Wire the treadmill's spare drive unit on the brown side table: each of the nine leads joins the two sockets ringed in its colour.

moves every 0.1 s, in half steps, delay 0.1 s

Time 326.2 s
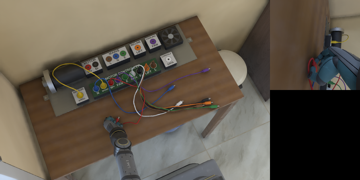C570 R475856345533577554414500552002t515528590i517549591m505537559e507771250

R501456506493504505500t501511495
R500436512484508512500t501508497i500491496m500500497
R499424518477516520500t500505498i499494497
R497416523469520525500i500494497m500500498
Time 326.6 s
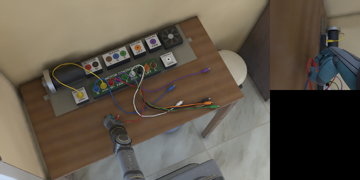C570 R475846346530584545417499556002t514528590i515549592m505537555e513760256

R495412525467522527500m500500498
R494408529468524529500
R493408535468524529500
R490410542470526531500t501506498m500501499
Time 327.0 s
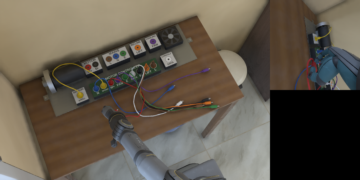C570 R473832350520595525426498568002t514528590i516549592m505537554e526748270

R485414549470526531500
R480422555472526532500
R475434564475528534500
R472446573477528534500
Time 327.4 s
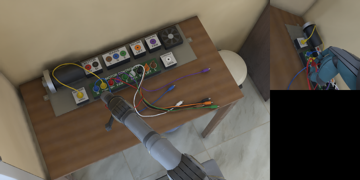C570 R469819359505600507438497579003t515528590i516549592m505538553e532745279

R469458579477528536500t501507497i501493497
R465468582479528537500t501508496i501492496
R464476584481528539500t501510496i502490495
R462484584483528539500t501511495i502489494
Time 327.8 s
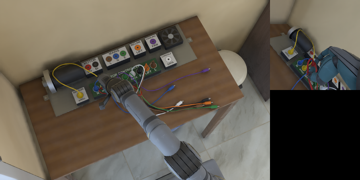C570 R463814370487599497451496587003t515528590i516549592m505538553e529750289

R462492586483526539500t501512494i502488493
R460498587486526540500t502513493i502487492
R460502587488526542500
R460504587490526544500
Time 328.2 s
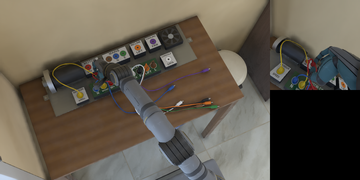C570 R455813384465593491466496594003t514528591i515549592m505538553e526759300

R460512585490524544500
R461524582490522544500
R464542570490522544500
R470558557490522546500
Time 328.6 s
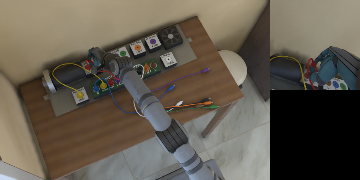C570 R448816398442581492479495598003t514528591i515549592m505538553e525771311

R479572539492520544500
R487580522492518542500
R494578511495514533500
R496572503497510521500t501510496i502490495m500500499
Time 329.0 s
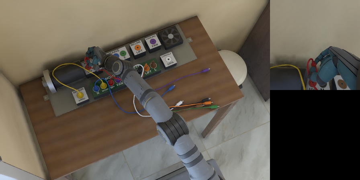C570 R444828403424565495491496600003t514528591i515549592m505538553e529779318

R500552500t501507497i501493496
R500530498
hold
hold
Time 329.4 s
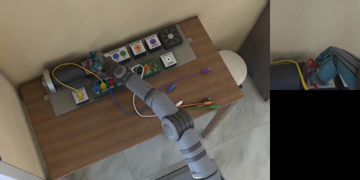C570 R444835403421562497493497600003t514528591i515548592m505538552e532782322

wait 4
R500498498
hold
hold
hold
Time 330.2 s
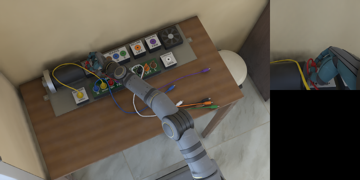C570 R444835402421562497493497600003t514528591i515548592m505538552e532782322

R494510503498500500500
R490520503496500501500
R488526502
R494522499
R498516500
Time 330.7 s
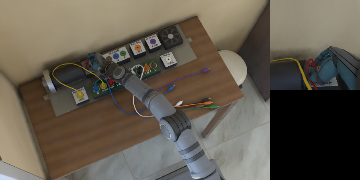C570 R442838403421561496493498600003t514528591i515548592m505538552e529786322

R500510500
R502510502
R504510501
R504510501t501509496i502492496
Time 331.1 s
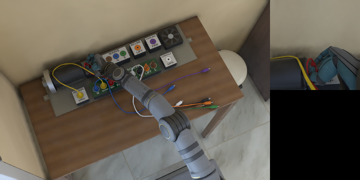C570 R442840403421561496493498600003t515528591i515548592m505538552e530787322

Rt500510495i502491495
Rt500511494i502489494
Rt500513494i502488493
Rt500514493
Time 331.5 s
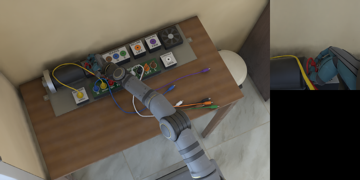C570 R442840403421561496493498600003t516528590i516548592m505538552e530787322

hold
Ri503487493
R502504498t501519489i504483488m500500501
R501504496t501520488i504482487
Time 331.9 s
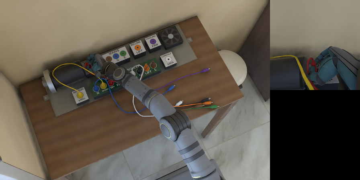C570 R442840403421561496493498600002t516528591i515548592m505538552e530787323

Ri504481487
hold
R499502496
Rt501520487
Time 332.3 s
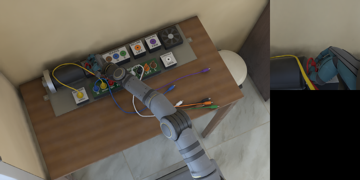C570 R442840403421561496493498600002t516528591i516549592m505538553e530787323

hold
hold
Rm499498506
hold
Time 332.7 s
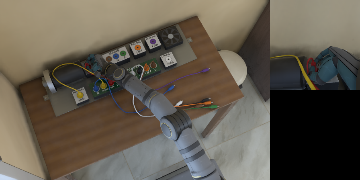C570 R442840403421561496493498600002t516528591i516549592m505537554e530787323

Rm500498506
Rm500498505
Rm500497504
Rm500497504
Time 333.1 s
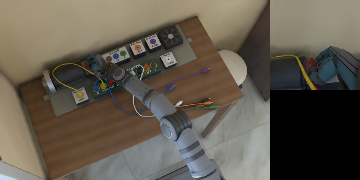C570 R442840403421561496493498600000t516528591i516549592m505533563e530787323

Rm500498504
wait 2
Rm500498505
hold
Rm500498505
Rm500499505
Rm500499505
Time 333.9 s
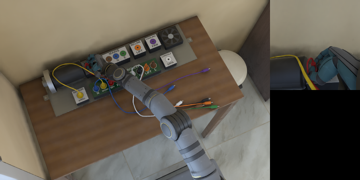C570 R442840403421561496493498600000t516529591i516549592m505529574e530787323

Rm500499505
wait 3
R502506498502500500500
R502508498506500499500
R501512496510500501500
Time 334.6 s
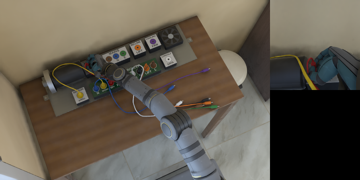C570 R442840402421561497494497600000t516529591i516549592m505528577e531787323

R499514496510500501500
R499516496510498501500
R500516498510498499500e536538523
R500518498510500499500e537542521
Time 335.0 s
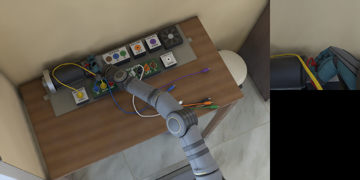C570 R442841402421561501493490599000t517529590i516549592m505528576e537790327

R502516500508500501500i502487493
R502516502
R501510504m500501501
R501508504502500500500i503486492
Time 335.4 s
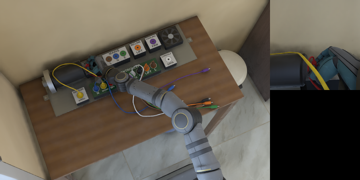C570 R442842402421561503493486599000t517531590i515550593m505528576e541795329

Rm499501502
Ri502490495
hold
hold
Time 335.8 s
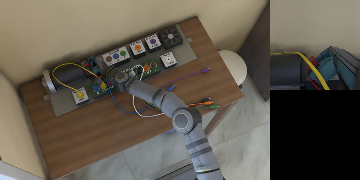C570 R442842402421561503493486599000t518531590i515551593m504528577e541795329

hold
hold
R500508502
R500510502502500500500
R500512500506500501500
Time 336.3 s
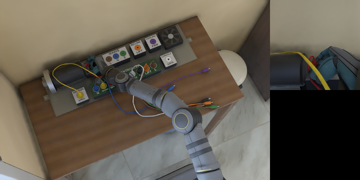C570 R442843402421561504493485599000t518532590i515551593m504528577e541795329

R500514502508500501500
hold
R499512506
R499512506
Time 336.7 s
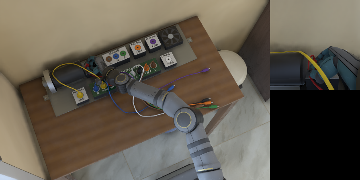C570 R442843402421561505493482598000t519533589i515552593m504528577e543797330

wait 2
R499506504496500501500t495491502i500502498m501508484
R499498506490500501500t494487501i499504497m501509483
R499496504486500500500t493486501i499505497m501507489
R500486502488500502500t495489500i499503499m500502500
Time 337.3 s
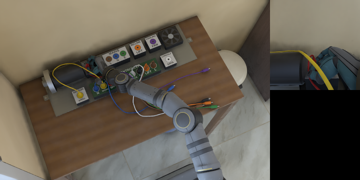C570 R442843402421562503493486599007t515525590i515554591m505536562e541794329

R508470503492500501500i500501501m500501501
R519452503i500499501
R533432501501500496500t500499500
R544416498507500491500t502504500
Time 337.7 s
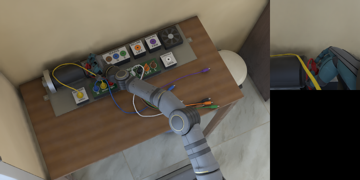C570 R444838402421561500493490599017t511517590i514556591m505537562e539786326

R563408491513498480500t503506499
R580412482518498471500t503505500
R604434475521498463500
R618460467523498460500
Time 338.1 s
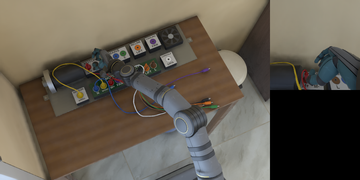C570 R454824401428570505490483598012t514522590i514556591m505537562e543767319

R628484461522500458500
R629494457520500459500
R629498455520500457500e560434441
R629500457518500455500e545438433
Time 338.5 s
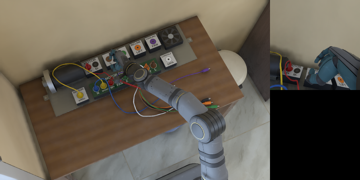C570 R475821395446583515486474595011t515523590i514556591m505537562e555754311

R631502457516500455500e530442425
R631502457514500454500e514444417
R629500457512502454500e504450415
R630500459510502454500
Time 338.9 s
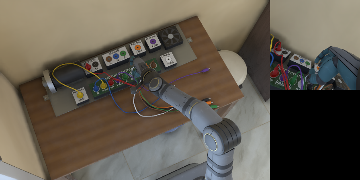C570 R500821388471593524478469592011t515523590i514556591m505537562e560745298

R630500459507502452500
R631502459505502453500
R630500459503502453500
R630502459501502453500
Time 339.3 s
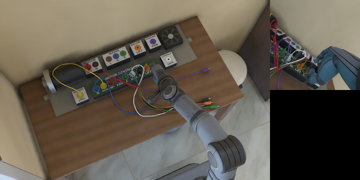C570 R519821382493596528472471592011t515523590i514556591m505537562e559740285

R630502459501502451500
R630506459499502452500
R628512459497500452500
R626522462495500452500
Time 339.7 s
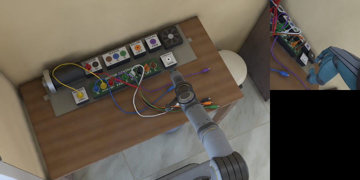C570 R542821376519594529467478592011t515523590i514556591m505537562e560738275

R616542465495500452500
R605564469495500452500
R581584476493498452500
R560592483494496456500
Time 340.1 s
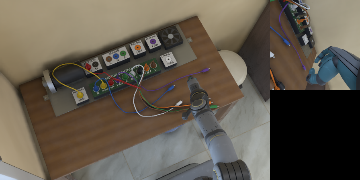C570 R562828370543586527462490592011t515523590i514556591m505537562e561738276

R541588488495496466500
R529574492497498478500
R518548495
hold
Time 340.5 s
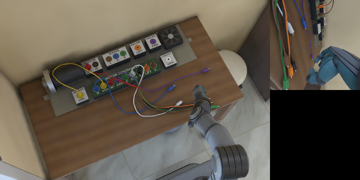C570 R569841368558577526460500591011t515523590i514556591m505537562e561740287

hold
R500502500
hold
hold
R513496492496500503500t499493500i499507500
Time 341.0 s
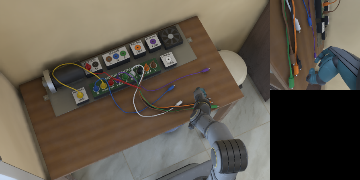C570 R570843367559577526460500591011t515523590i514556591m505537562e561741288

R524494484491500507500t497488501i499512500
R535492477484502512500t498484505i498517505
R537492475478502517500t499484510i499518511
R539492474474502518500t500485512i500512512m500499500
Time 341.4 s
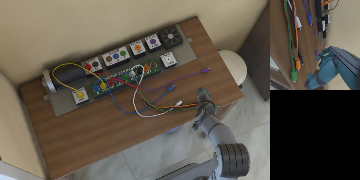C570 R574842364555582519460505591036t513507596i512574598m505537562e562739284

R537492475475502520500t502491509
R531498479478502517500t500496504i500502503
R522504485484502514500t500498501
R517510490487502510500e487502510
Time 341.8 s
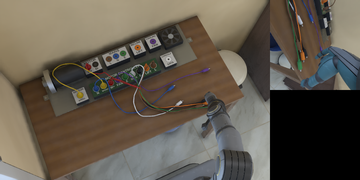C570 R579842360546588508460512591048t513498604i513581605m505536562e563739280

R515512492489502508500e480504513
R511514494
R508516497
R506520499e501504518
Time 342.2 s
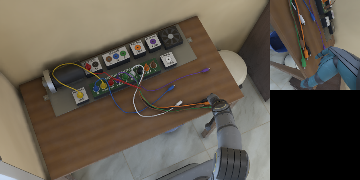C570 R581844358543590503460516590049t513497604i513581605m505536562e561739282

R502528498498500500500
R502534500
R502538502
R503530504
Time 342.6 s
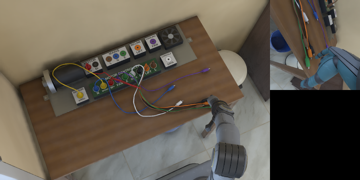C570 R581849358543590502460516590049t513497604i512581605m505536562e559741287

R497520508
R490512516502500500500
R483506523
R478502527
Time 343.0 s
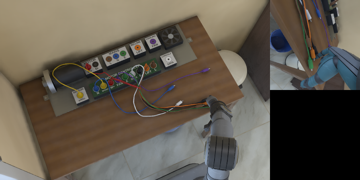C570 R580852360543590503460516590049t513497604i512581605m505536562e555742291

R476500528e480508515
R471500526e475508512
R473498520e479506507
R474492518e488502500
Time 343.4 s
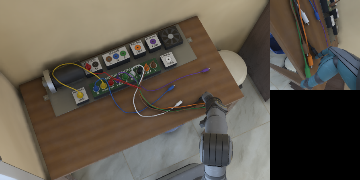C570 R575852364543590503460516590049t513497604i512581605m505536562e552744294

R485484510e511494490
R494476503e537486478
R502472500e561482473
R504470499e568484470
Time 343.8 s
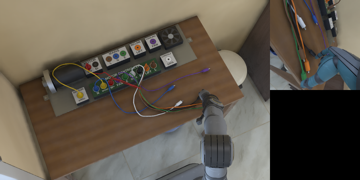C570 R574848365543590503460516590049t513497604i512581605m505536562e556742291

R504470501e561488471
R504466501e546490471
R502466500e530492469
R500472500e519494475
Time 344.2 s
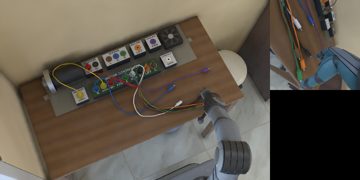C570 R574844365543590503460516590049t513497604i512581605m505536562e565740286

R500484500
hold
hold
hold
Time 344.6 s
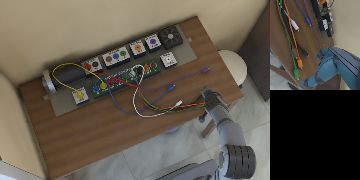C570 R574842365543590503460516590049t513497604i512581605m505536562e566740284

hold
hold
hold
R500500502
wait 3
R493502505501498496500t500502499i500497497
R485502510505494493500t500507494i500491489
R480504513506488489500t500512487i501489487
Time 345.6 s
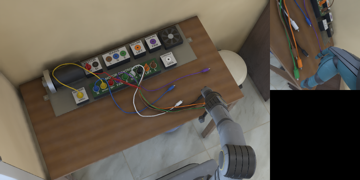C570 R574842365544590504460516590047t513498604i512578604m505536562e565740285

R478502513510484484500t500511488i501490490
R477502511512482482500t500510491i501490495
R476502514513480480500t501509497i501490499
R476502514513478480500t501510499i501492500
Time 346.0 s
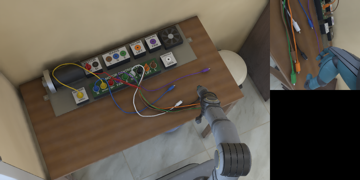C570 R571842367551585513453515587025t513512591i514564592m505536562e563740286

R476502516513478480500t501510500
R474502514512480482500t500503500i500499500e492502511
R476502514510484486500t500502498i501494497m500500499
R481502511t500496500i500498500m500501500
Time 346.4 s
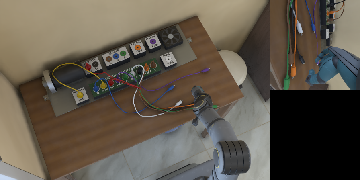C570 R567842370557578525445514582014t514521591i514558592m505536562e562741288

Rt500502500
R496500503t500504499i500496499
Rt500501500i499500500
Rt500502499i500498499
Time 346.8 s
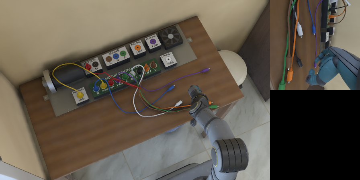C570 R565843371558576528443514581010t514523590i515554591m505537562e562741289

Rt500500501i499502501
R502508502i500501501
R509526505
R511546506
